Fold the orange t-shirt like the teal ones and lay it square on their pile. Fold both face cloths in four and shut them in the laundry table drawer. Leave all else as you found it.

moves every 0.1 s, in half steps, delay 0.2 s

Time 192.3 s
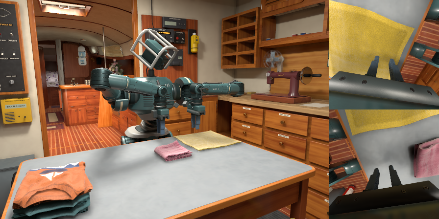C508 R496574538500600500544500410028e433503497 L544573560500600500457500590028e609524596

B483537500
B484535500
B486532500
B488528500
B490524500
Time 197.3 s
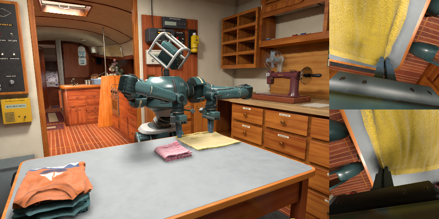C508 R519587559501600499544498410004e458511522 L568586581501600498456502590004e632531623

R503474491507500504500 L505474491506500502500
R505470487507500504500 L506470487506500502500
R508468484508500503500e490486503 L508468484507500504500
R510466478508500503500 L510466478507500504500
R511464474509500503500 L513466475507500504500
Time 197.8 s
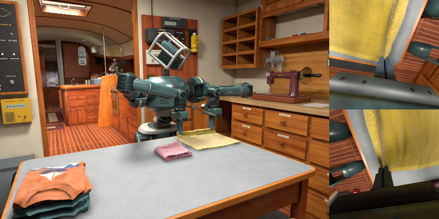C508 R520580557499600504544504410004e456509522 L569579579498600503456496590004e632529623

R513464468509502503500 L515464469507500504500
R516466465509502503500 L519464464509500505500
R518468460509500505500 L521468458509500505500e491482478
R519470456509500505500 L522472455508498507500
R523476453509500503500 L523476453509498505500
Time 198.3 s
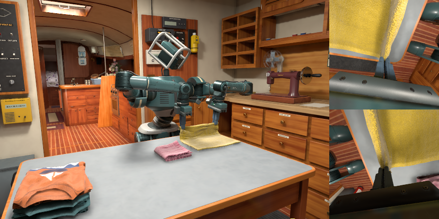C508 R523571549497599512543512410004e454507522 L572570572493599510456488589004e631525620

R523482451509500503500 L526480450509500505500
R524488449511500504500 L526488450509500505500
R525494447511500506500 L526496448507500504500
R524502449511500506500 L526504450507500504500
R522510448509500503500 L526510450509500505500
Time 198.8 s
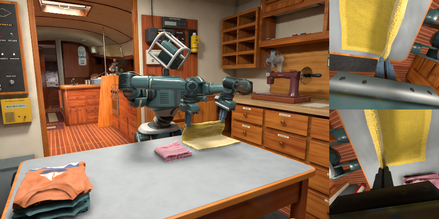C508 R529565537494597521542522412004e457508522 L578564559487597518457478587004e628523613

R521516452509502503500 L524516453509500505500
R519520456509502503500 L522520455509500505500
R518526460509500505500 L520526460507498504500
R517528463507500504500 L519528464507498504500e480508472
R515532469508500503500 L517532470507500504500e480508472
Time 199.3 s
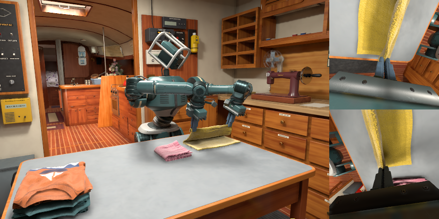C508 R535568524491595531541531414004e466513522 L584567546482595526458468585004e622525603

R512532472508500503500 L515532474507500504500
R508532475509500503500 L512532479507500504500
R508530482508500503500 L510530482506500502500
R505530487508500503500 L509528486506500502500
R503526491507500504500 L507528492506500502500
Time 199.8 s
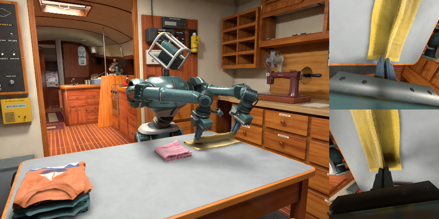C508 R539576516489592538540539417004e475520523 L587575539477592532460461583004e617529596

R503522492505500504500 L504524493505500504500
R502518494503500503500 L504520495506500502500
R499514496504500501500 L503514499504500501500
R499510497504500501500 L502510501502500501500
R500506500
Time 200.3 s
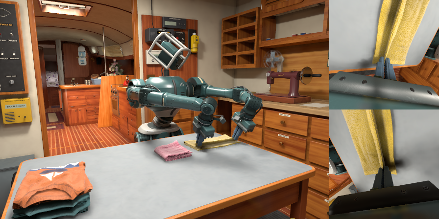C508 R540582514487590542539544419004e480526524 L588581537475589537461455581004e613532592

hold
hold
hold
R499502496490498499510 L503504497492502491510
R503506492478496497520 L505506491484502484520
R503504491471498492500e474470491 L506504489478502484500
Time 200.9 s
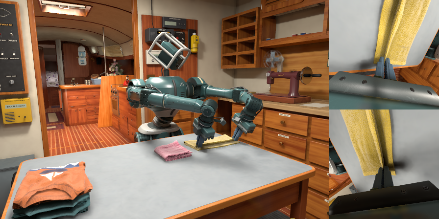C508 R540583514487589543539545420004e481527525 L589582537474589537461455580004e613533592

R507502492472500488518 L504502489475502485519
R506500489477500488500 L503502491477500488500
R506500489482500492506 L503500491480500491506
R505500491486500493500 L503500491484500492500
R504498495487500494500 L502498494487500494500e510490514
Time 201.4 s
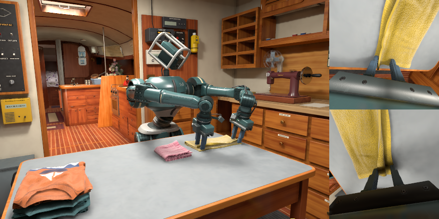C508 R541584512493597523542524413033e475521523 L590583534487597520457476587033e618531597

R501498496
R501500498497500497500
hold
L501500498
hold
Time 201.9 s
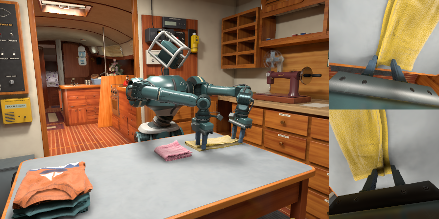C508 R541584510497599514543514411038e472519522 L590583533491599511456486589038e620530599

L500500500
L500500500498500499500
R501500498492500499500 L501500498493500496500
R501500496484500497500 L502498494489500490500
R501498496480498495500 L503498492486500487500
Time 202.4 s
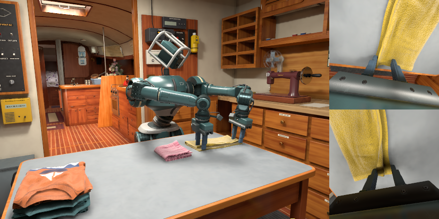C508 R541584510498599514543514411038e472519522 L590583533491599511457486589038e620530599

R502498494482498496500 L503498491485502488500
R504498493486500497500 L506498489488500492500
R506500489491500497500 L506498487491500495500
R507502486493500496500 L505498485493500496500
R509500480493500496500 L507500481495500496500
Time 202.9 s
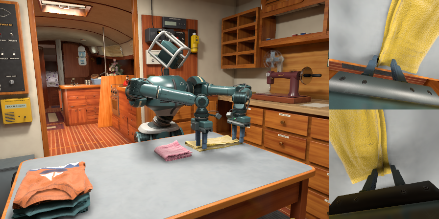C508 R542584509500600500544500410038e470516522 L591583531500600499456501590038e621529601

R510500476492500497500 L509500480495500496500
R510500476494500498500 L508500482492500497500
R509500480494500498500 L507498486492500497500
R508498484493500496500 L504496489494498498500
R506494487 L502490494500490500500
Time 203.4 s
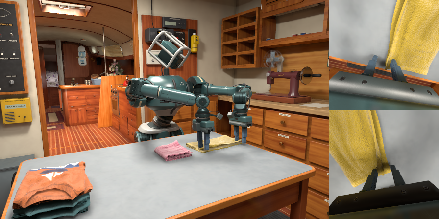C508 R544584504503600494544493410038e471516522 L593582526503600494456507590038e620529600

R503486491 L500482500505480504500
R502476494 L497470501507472504500
R500468494 L497464501509472505500
R499460496 L497468501509472505500
R499460496 L499476502509472505500
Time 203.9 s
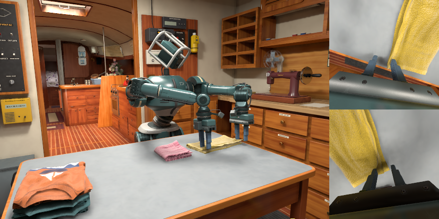C508 R546581501505599491544489411038e471515523 L594579525503600495445506583038e620527599

R499474497e497490501 L499488504504468506500e497490497
R498490499e499490502 L497496503502466505500
Re502494501 L498500506501462503500
L496500507501462503500
L497500509501462503500
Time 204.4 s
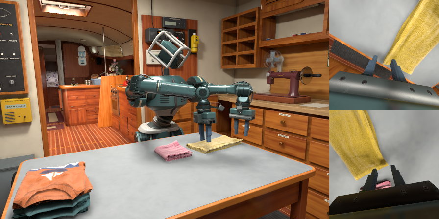C508 R545574500505599491544489411038e471511523 L593573526499600500424499566038e618525598

L494502511501464504497
L494500513501464504500
L495500515501462504500
L494502517501462503500
L491502520503462503500
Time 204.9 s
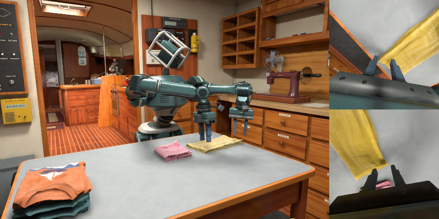C508 R545574500505599491544489411038e471511523 L592573528496600500407496536035e620525600

L491502520503464503500
L490502522501462504500
L492502523501462504500e516498522
L492502525501462504500e514496522
L489502526501464503500
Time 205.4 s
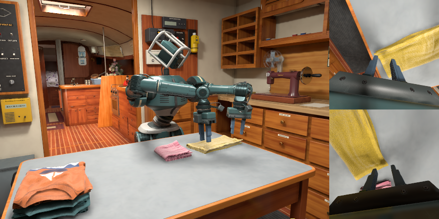C508 R545574500505599491544489411038e471511523 L590574533493600499400493503035e623527604

L488504528503464503500
L490504530502462505500
L490504528501464504500
L493502519501478503500
hold
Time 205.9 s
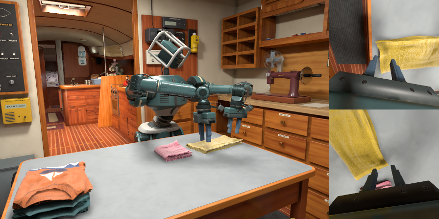C508 R545574500505599491544489411038e471511523 L587575540491600497405490469035e627527610

hold
hold
R489490502498500499500 L498510499499496502500
R476478502496500499500 L496520499497490503500
R467472503496500499500 L497524501497488503500
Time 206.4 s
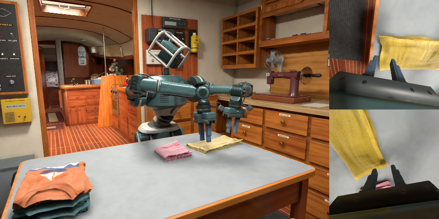C508 R545574500505599490544489411038e471511523 L587575543490599496409489460035e628527612

R466474505496500499500 L498522499499488504500
R463480504496500499500 L498522499499486504500
R459482503494500498500 L498520499499486504500
R456486504494500498500 L498516499497488503500
R454488503495500496500 L498516499497490503500
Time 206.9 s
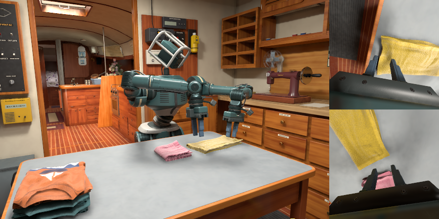C508 R536568501506599486544485411038e461506523 L586581542487599493415485450035e628530614

R450488504495500496500 L500516500499494504500
R446488503494500498503 L500514500
R445488500494500498500 L500512500500498500500
R441490501496500499500 L500510500
R439492500494500498500 L500510500
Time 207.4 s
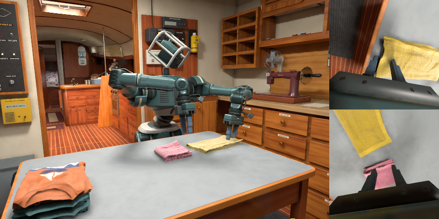C508 R523564502509598481543479412041e446504523 L586585542485598490418482445035e629532615

R437492499494500498500
R433494498494500498500
R430494499494500498500
R429494499494502498500
R425494497494502498503
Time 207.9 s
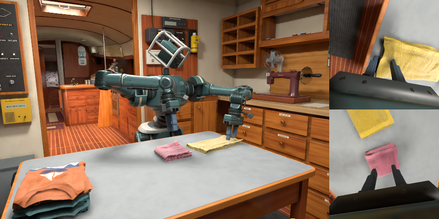C508 R506562503512596476543473414041e429505527 L586585542486599490419483445035e629533615

R420494498496500499500e422516541
R417496497496500499500e420520549 Le499496502
R415496496494500498500e420528553
R418498497494500498500
R449500500
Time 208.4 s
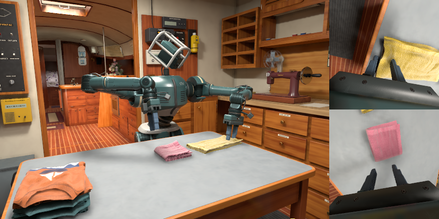C508 R486561503514595471541468415044e408509537 L586585542486599490419483445035e629532615

R482500498
hold
hold
hold
hold
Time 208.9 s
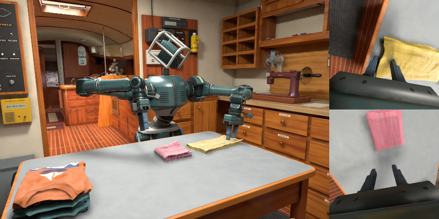C508 R477561502515594469541466416044e398514544 L586585542486599490419483445035e629531615

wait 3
L500508500
L500506500499502502495
L498504499499502504500
L496504499496500505494
L493504496496500507500
R501500498 L493504496495500509494
L493504496494500511500
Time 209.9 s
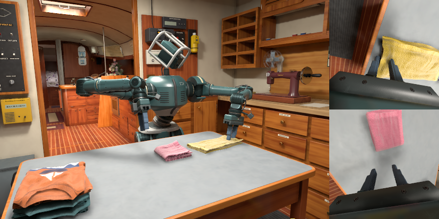C508 R477561502515594469541466415044e399514544 L586585542485598489419481445027e629532616

L495504496492500510496
L493504496492500510500
L495504496495500509495
L493504496496502507500
L495502496496502505493
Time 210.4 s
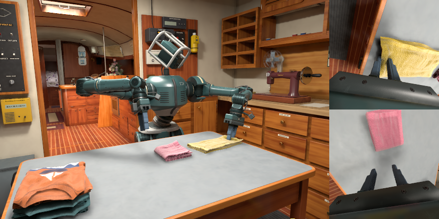C508 R477560502515594469541466416044e399514544 L585585541477596484421472446018e630533619

L493502496499500504493
hold
L496502499
L498502499500500500500
hold
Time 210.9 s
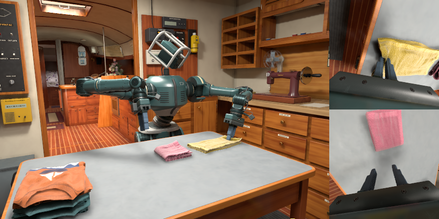C508 R477561502515594469541466415044e399514544 L583585541473595482422468447007e630534620

hold
L500498500503500499500
L500494500503500497500
L498490499504500495500
L497484497504500493500
L494478494505500491500
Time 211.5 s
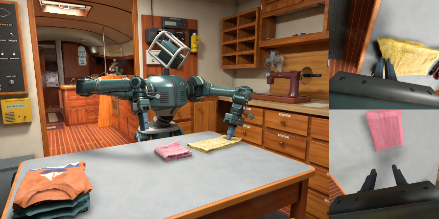C508 R477561502515594469541466415044e399514544 L583584540474595483421469447007e630534619

L490474492505500491500
L486470491505500491500
L483466488505500491500
L478466484506500489500
L472464482508500490500
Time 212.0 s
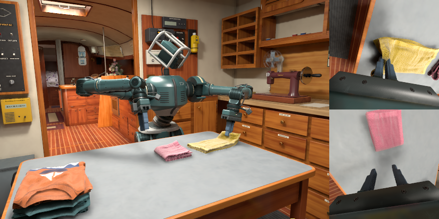C508 R477561502515594469541466415044e399514544 L581578539482597487419477445007e628530614

L467466478508500488500
L462466474506500487500
L459470473506502487500e458466443
L455474470508502488500
L452480469508500488500
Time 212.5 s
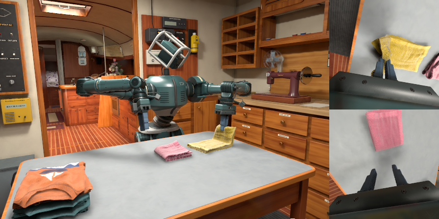C508 R477561502515594469541466415044e399514544 L572569534492599493418489444007e621524601

L450486468506500487500
L452492467506500487500
L450498466506500487500
L452506469508500488500
L453512469506500487500
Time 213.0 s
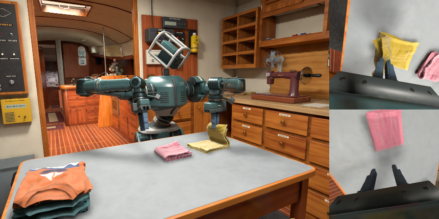C508 R477561502515594469541466415044e399514544 L560565526503600500417503444006e607518586

L457520471506500487500
L460524474506500487500
L467528478506502487500
L470528481506502489500
L475530485506500489500
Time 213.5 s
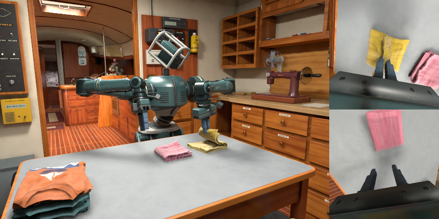C508 R477561502515594469541466415044e399514544 L548569518515599507418516445006e589519575

L481530487506500489500
L487526489506500489500
L490526492505500491500
L491522495504500493500
L494518498504500493500
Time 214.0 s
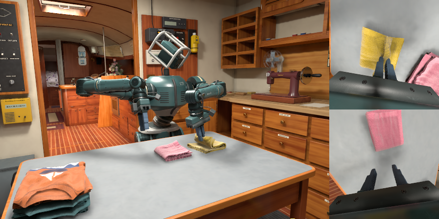C508 R477561502515594469541466415044e399514544 L543576515524596512420527446006e575522570

L496514499502500494500
L498510499502500494500
hold
L500502500
hold
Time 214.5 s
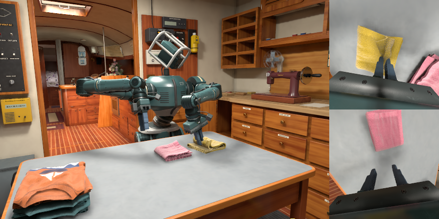C508 R477561502515594469541466415044e399514544 L541580514529595515422532447006e569525569

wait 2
L497500497496500507509e514492503
L493500496492500512519
L492500493490500516500
L489502494490500516515
L489500494490500516500
